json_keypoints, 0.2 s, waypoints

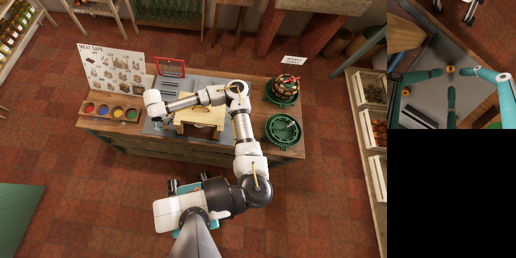R 493 81 85, 0 0 -100, 18 98 0, 34, tips 0 -24 199, 20 11 199, -20 12 199. Base. Camera 56 -15 1070, 35 -7 -93, -21 -98 0
{"arm": {"points": [493.3, 81.0, 205.3, 488.3, 54.9, 85.2, 498.1, 108.1, 85.4], "thumb": [0.0, -23.7, 199.2], "index": [20.2, 11.5, 199.5], "middle": [-20.1, 11.9, 199.3]}, "base": [0.0, 0.0, 0.000]}

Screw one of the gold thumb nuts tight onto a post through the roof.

{"arm": {"points": [492.9, 80.1, 179.3, 488.4, 54.0, 59.2, 498.4, 107.7, 59.5], "thumb": [0.0, -23.9, 199.2], "index": [20.6, 11.5, 199.8], "middle": [-20.0, 11.7, 199.3]}, "base": [0.0, -0.1, 0.000]}
